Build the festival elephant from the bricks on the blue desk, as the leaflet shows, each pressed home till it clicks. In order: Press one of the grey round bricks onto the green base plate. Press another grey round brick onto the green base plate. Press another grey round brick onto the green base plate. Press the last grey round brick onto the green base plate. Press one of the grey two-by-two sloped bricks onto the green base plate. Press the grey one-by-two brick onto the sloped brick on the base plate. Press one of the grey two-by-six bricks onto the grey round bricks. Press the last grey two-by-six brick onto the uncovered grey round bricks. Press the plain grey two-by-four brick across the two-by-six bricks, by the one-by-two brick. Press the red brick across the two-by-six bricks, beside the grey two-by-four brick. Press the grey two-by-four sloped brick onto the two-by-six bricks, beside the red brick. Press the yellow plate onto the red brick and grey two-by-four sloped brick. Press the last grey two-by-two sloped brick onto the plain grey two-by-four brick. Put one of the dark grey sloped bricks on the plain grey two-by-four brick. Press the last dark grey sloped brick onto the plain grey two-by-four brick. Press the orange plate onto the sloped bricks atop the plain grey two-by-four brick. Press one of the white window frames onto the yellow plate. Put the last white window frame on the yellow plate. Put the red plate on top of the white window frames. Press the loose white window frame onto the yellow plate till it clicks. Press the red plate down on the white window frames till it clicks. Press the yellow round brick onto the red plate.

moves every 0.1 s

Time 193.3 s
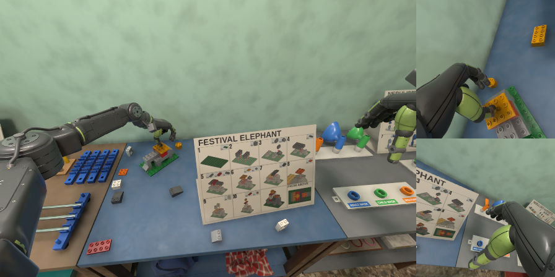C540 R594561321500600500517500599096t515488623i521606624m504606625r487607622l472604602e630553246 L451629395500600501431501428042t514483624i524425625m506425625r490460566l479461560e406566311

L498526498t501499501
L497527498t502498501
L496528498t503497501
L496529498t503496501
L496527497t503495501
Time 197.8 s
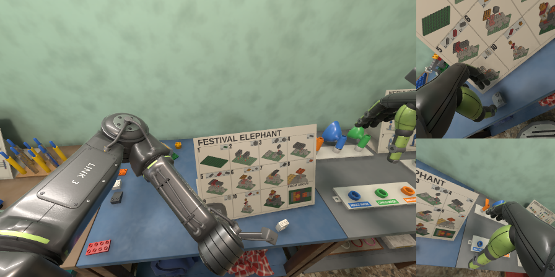C540 R593561321500600500517500599096t515488623i521606624m504606625r487607622l472604602e629553245 L506635301500600500508500400043t515482624i524424625m506425625r490460566l479461560e452561321

hold
L499499499500500500500
hold
L499500499
L498507497
L497515495
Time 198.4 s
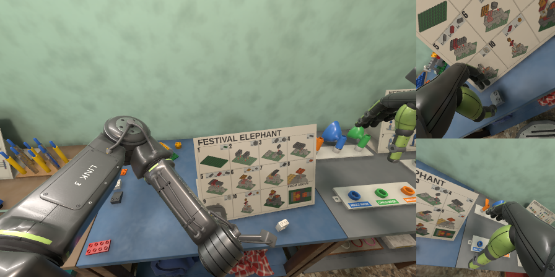C540 R593561321500600500517500599096t515488623i521606624m504606625r487607622l472604602e629553246 L505638301500600500508500400043t515482624i524424625m506425625r490460566l479461560e453563321

L498518496
L499518498
L499514499
L499510500
L499506500
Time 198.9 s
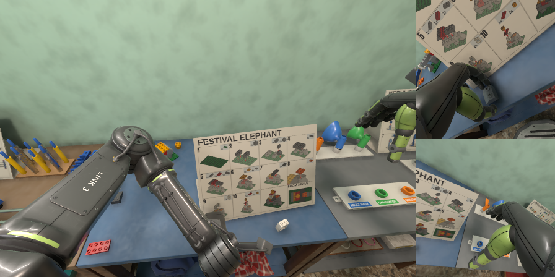C540 R593561321500600500517500599096t515488623i521606624m504606625r487607622l472604602e629553246 L505646300500600500508500400043t515482624i524424625m506425625r490460566l479461560e454569320

L499503499
hold
hold
L499499500
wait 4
L498499499e502497500
hold
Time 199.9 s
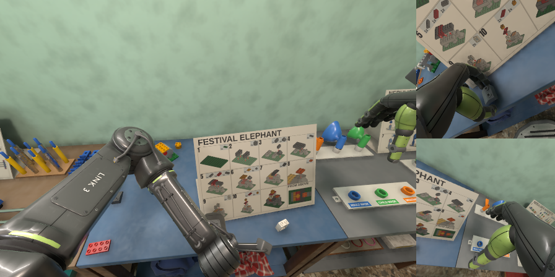C540 R593561321500600500517500599096t515488623i521606624m504606625r487607622l472604602e629553246 L505646300500600500508500400043t515482624i524424625m506425625r490460566l479461560e454569320

hold
hold
Lt500495500i500510500m500505500
hold
Lt500495500i500505500m500505500
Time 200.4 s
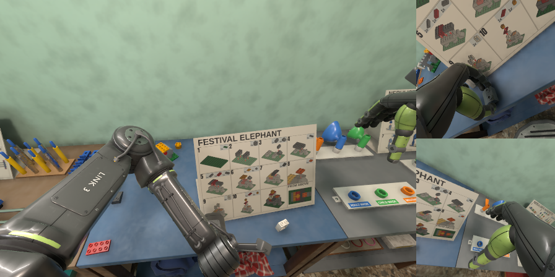C540 R593561321500600500517500599096t515488623i521606624m504606625r487607622l472604602e629553245 L505646300500600500508500400032t515478624i524433625m506429625r490460566l479461560e454569320

Lt500496500i500503500m500505500
Lt500496500m500505500
Lt500499500i500501500m501500500
Lt501489497i499505498m500504498r500500498l500500499
L499500500t502479494i499510497m500508496r500500497l501500497
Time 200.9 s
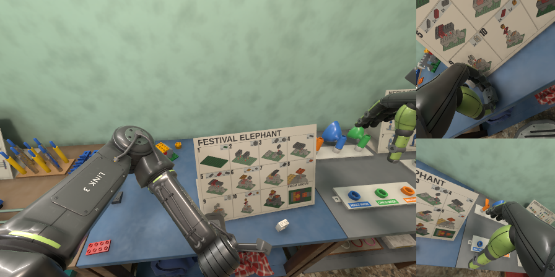C540 R593561321500600500517500599096t515488623i521606624m504606625r487607622l472604602e629553246 L505646300500600500508500400028t515475624i524433625m506432625r490460565l479461559e454569320

L499494500t502478494i499511497m499510497
L499485499r500500497l501499497
L495474499500499500500t501481495r500500497l501500497
L488466500500497500500t501482495m500509497r500500497l500500498e489479503
L481460503500495500500t501483496i498509498m500508497r500500497l500500498e481471504
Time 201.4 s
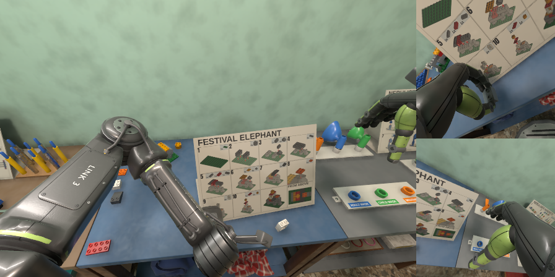C540 R593561321499600500517500599096t515488623i521606624m504606625r487607622l472604602e629553245 L502634301500600500511500401026t515475624i524434625m506433625r491460561l479461555e451563321

L474458506500494500500t501485496m500507497r500500497l500500498e474469503
L470460508500492500500i499508498l500499498e470459500
L467462512500491500500t501486497m500506498r499499498l500499498e466457495
L465465516500491501500t501487497
L463468520500490501500i499507498r500499499l500499499
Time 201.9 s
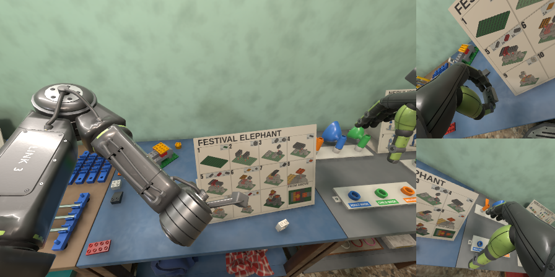C540 R593561321499600500517500599096t515488623i521606624m504606625r487607622l472604602e629553245 L485614307500600500526500403027t515475624i524434625m506433625r490459557l479459552e433544319

L462474524500490500500r500499499l500499499
L462478529500490500500t501487497m500505498
L463483533500490500500r500499499
L465488536500490500500r500499499e459495477
L466492538500490500500
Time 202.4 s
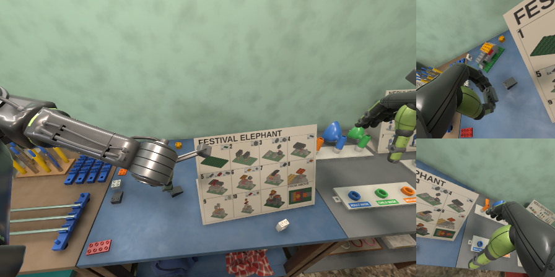C540 R594561321500600500517500599096t515488623i521606624m504606625r487607622l472604602e630553245 L467605325500600499544499410027t515475624i524434625m506432625r490458556l478459551e406538308

L467494539501491500500
L467498540501491501500
L468501541501491501500
L470504542500491500500
L471506541501491500500
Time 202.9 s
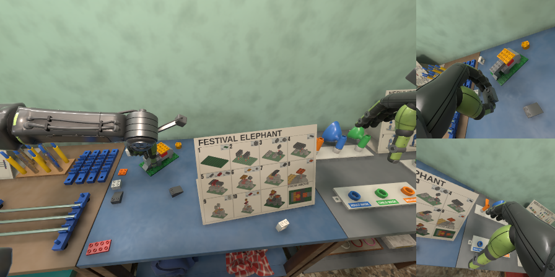C540 R594561321500600500517500599096t515488623i521606624m504606625r487607622l472604602e630553245 L450606347500600499558499419027t515475624i524434625m507432625r490458556l478459551e395542301

L472509541501491500500
L473512541501491500500
L475517540501491500500
L478522538501492500500
L482526533501493500500
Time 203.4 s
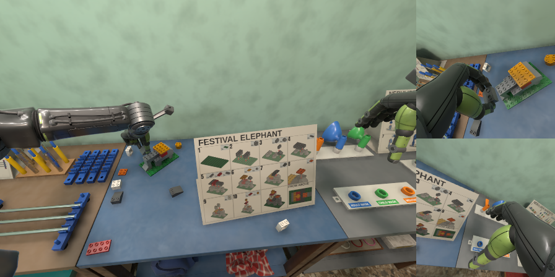C540 R594561321500600500517500599096t515488623i521606624m504606625r487607622l472604602e630553245 L436615369500600499570499429027t515475624i524434625m507432625r490458556l478459551e396547303

L486529525501494500500e514511512
L492527515501496500500
L497522507
L500513502
L500506499
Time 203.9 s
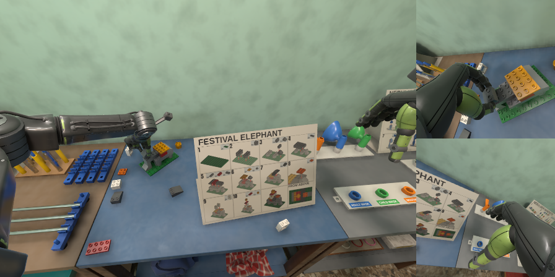C540 R594561321500600500517500599096t515488623i521606624m504606625r487607622l472604602e630553245 L433627375500600500574500432027t515475624i524434625m507432625r490458556l478459551e400552307

hold
L500499499
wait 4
L501499499
hold
L500499499t502487497r499499500
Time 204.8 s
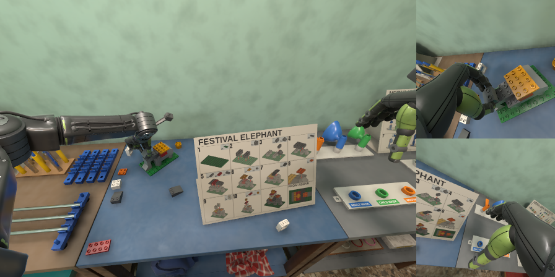C540 R594561321500600500517500599096t515488623i521606624m504606625r487607622l472604602e630553245 L434627375500600500574500432027t515475624i524434625m507432625r490458556l478459551e401552307

hold
L499499499500499500500
L499499499501496500500
L499499500501493500500
L500502500501494500500
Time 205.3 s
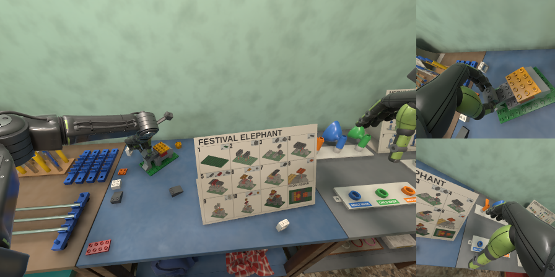C540 R594561321500600500517500599096t515488623i521606624m504606625r487607622l472604602e630553245 L433627375500600501578500438027t515475624i524434625m506433625r489457556l478459551e402552308

L500505500
L500505499
L499503499
L499502499
L499502499
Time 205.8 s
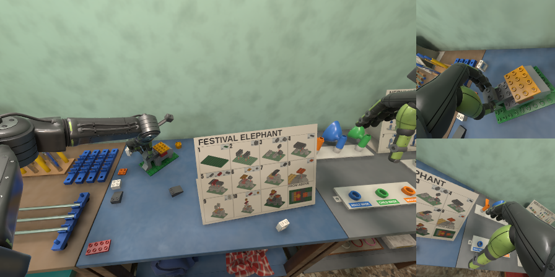C540 R594561321500600500517500599096t515488623i521606624m504606625r487607622l472604602e630553245 L433629375500600501579501438027t515475624i524434625m506433625r489457556l478459551e402554308

L500502499
hold
L500501499
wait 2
Lt501493498i500504499m500503499
Lt501500500i500500501m500501500
Lt500502500i500498500m500498500
Lt500504500i500496500m500496500
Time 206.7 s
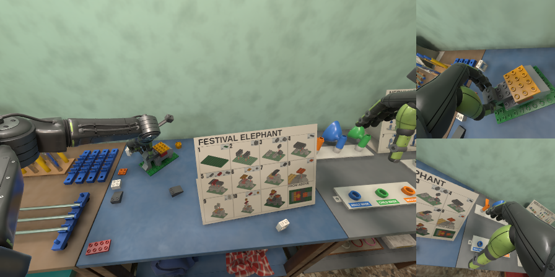C540 R594561321500600500517500599096t515488623i521606624m504606625r487607622l472604602e630553245 L433630375500600501579501438030t515477624i524432626m507431625r489457556l478459551e403554308

Lt500505500i500492499m500493500r500501502l500501501
Lr500500504l501503503
Lt500502500i500496500m500497500r500501504l501502505
Lr501503504
L499496499r501502504
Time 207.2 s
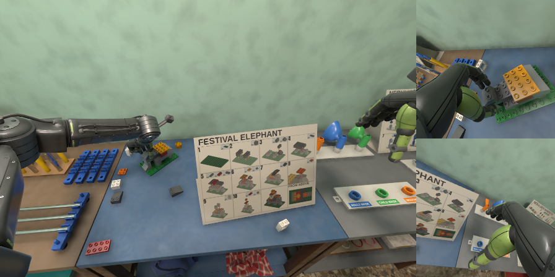C540 R594561321500600500517500599096t515488623i521606624m504606625r487607622l472604602e630553245 L433630375500600501579501438041t515481624i524425625m507425625r490460562l479461556e403554308

L499491499r500501505l500500502
L500486499
L500483499l500500502
L497486502
L491493506499500500500l501500502
